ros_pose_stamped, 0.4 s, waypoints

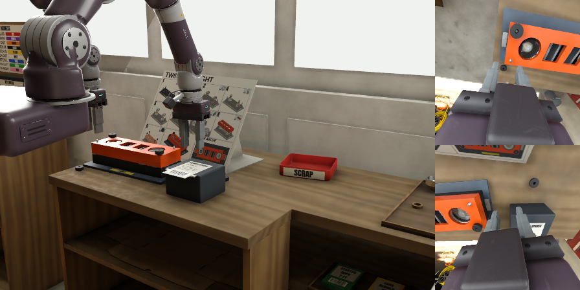R 488 -262 111, 1 -1 -100, -5 -100 1, 38. L 496 88 124, 1 0 -100, -20 -98 0, 38. Base. Camera -673 -852 470, 88 39 -27, 40 -92 -1
right_pose: {position: {x: 0.4876, y: -0.2615, z: 0.1105}, orientation: {x: 1.000, y: -0.025, z: 0.006, w: 0.005}}
right_gripper: {position: 0.0376}
left_pose: {position: {x: 0.4959, y: 0.0884, z: 0.1235}, orientation: {x: -0.995, y: 0.102, z: -0.005, w: 0.001}}
left_gripper: {position: 0.0384}
base: {forward: 0.0000, left: 0.0000, turn_left: 0.000}

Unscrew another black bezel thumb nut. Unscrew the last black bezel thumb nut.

right_pose: {position: {x: 0.4624, y: -0.1817, z: 0.1313}, orientation: {x: 1.000, y: 0.021, z: 0.004, w: 0.001}}
left_pose: {position: {x: 0.5592, y: 0.0719, z: 0.1363}, orientation: {x: -0.994, y: 0.109, z: -0.005, w: 0.000}}
